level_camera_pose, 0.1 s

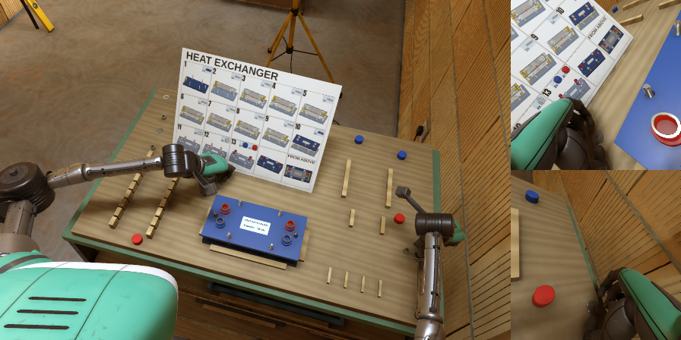R 476 881 435, 0 100 -1, 86 0 50, 18, tips 16 24 107, 17 70 108, 6 44 74, -10 40 66, -22 39 60. L -73 880 584, 0 100 0, -71 0 -71, 19, tips 17 -23 106, 17 -71 107, 6 -43 74, -10 -40 66, -21 -39 60. Base. Camera 907, 3 81 59, 100 -4 0
R619720359500600499586500550018t500500500i500500500m500500500r500500500l500500500 L482720396500600500429500429019t500500500i500500500m500500500r500500500l500500500 B500500500

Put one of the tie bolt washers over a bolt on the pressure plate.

R619722359500600499586500550011t501505500i501495500m500500499r499500500 L482722396500600500429500429012t500495500i500505500
